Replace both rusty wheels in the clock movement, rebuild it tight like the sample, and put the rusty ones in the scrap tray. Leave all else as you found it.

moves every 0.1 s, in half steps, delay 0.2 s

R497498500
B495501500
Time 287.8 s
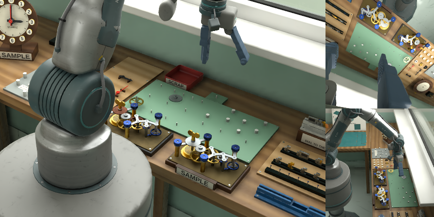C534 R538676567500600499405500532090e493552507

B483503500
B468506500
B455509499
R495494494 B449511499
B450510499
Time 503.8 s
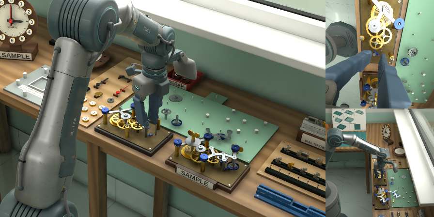C534 R503719560495600502573502568022e469609484

R530496577521510542500
R530514580521510544500
R528528571520510543500
R522534559518508537500
R515528544513506528500
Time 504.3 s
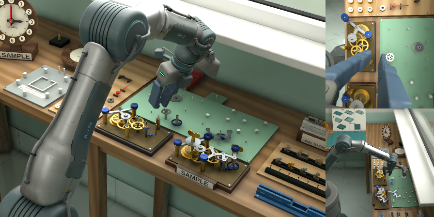C534 R510718579461590520575518564022e487623496

R510520530510504520500
R502510516506504511500
hold
hold
hold
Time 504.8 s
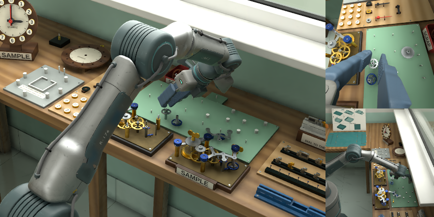C534 R514724588446579529573528562022e495633501

R500498500
hold
hold
hold
hold
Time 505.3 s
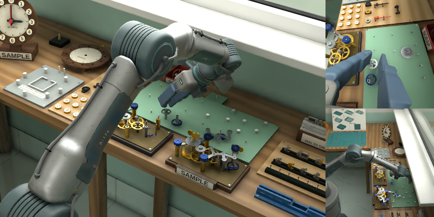C534 R514724588446579529573528562022e495633501

hold
R496496498
hold
hold
R497498500
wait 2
R497498500
R497502500
R495512496
R494518495
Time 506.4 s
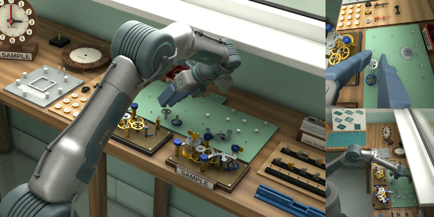C534 R514724589446579529573528562022e495633501

R494516495
R495512496
hold
hold
R498496497500498500490
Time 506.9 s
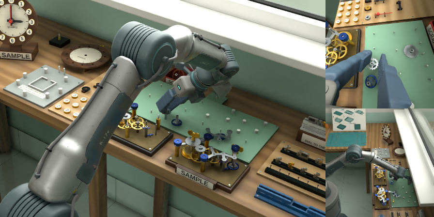C534 R513729588446579529573528562022e495634502

hold
hold
hold
R497498500
R497498500500502500492
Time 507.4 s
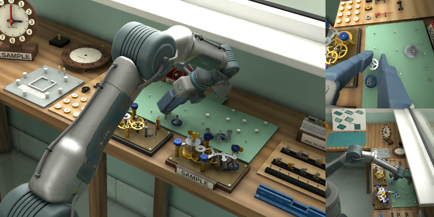C534 R513729588446579528573528563018e495634502

hold
hold
R499490498
R499482498
R496476498
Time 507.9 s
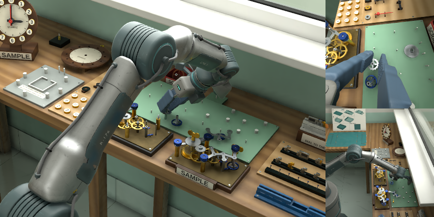C534 R513729588446579529573528562018e495634502

R495472496500498500500
R488464487500494500500
R481458474500492500500
R465456456500488500500
R454460442500486500500
